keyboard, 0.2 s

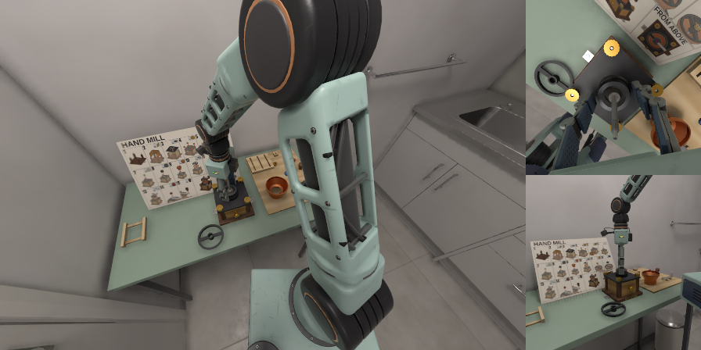R -132 557 393, 0 100 1, 24 -1 97, 67. Base. Camera 690, 0 77 64, 100 0 0

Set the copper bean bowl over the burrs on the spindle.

> r4
